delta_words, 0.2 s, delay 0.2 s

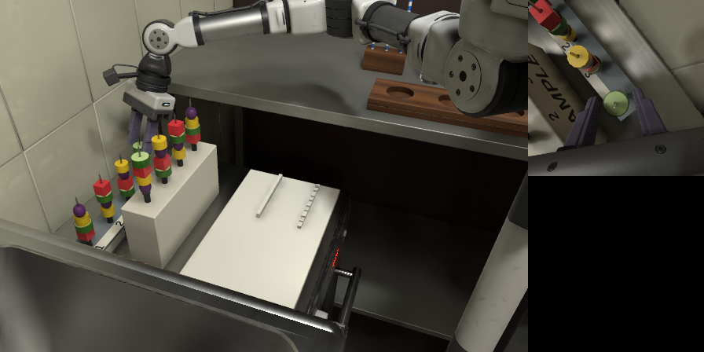R -253 531 832, -27 93 -26, -70 0 71, 42. Base. Camera 664, 1 59 81, 100 -1 0

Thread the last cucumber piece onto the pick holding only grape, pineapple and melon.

R up 32 tipaway 0 B500500500
